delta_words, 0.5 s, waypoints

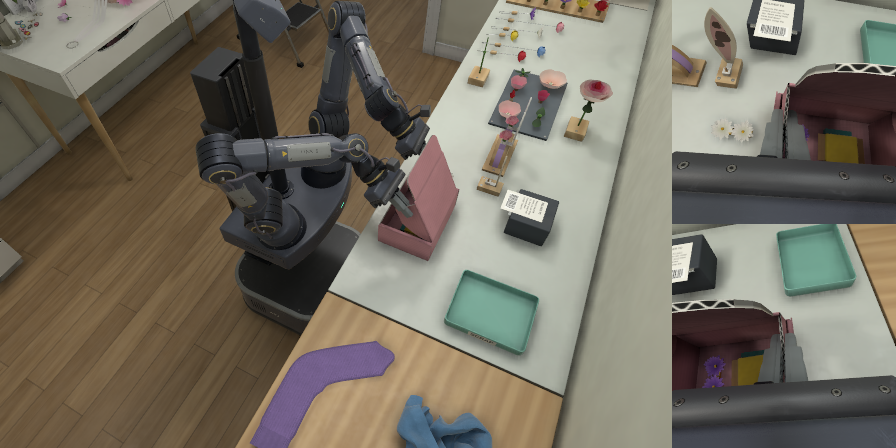R 146 947 724, 64 68 -36, -51 2 -86, 2. L 233 949 893, 66 67 -32, -42 -2 -91, 2. Base. Camera 1117, -3 81 59, 100 4 0

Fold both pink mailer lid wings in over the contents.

R left 24 down 32 away 12 tipnear 9 tipright 17 close 2 L left 23 down 32 away 12 tipnear 9 tipright 17 close 2
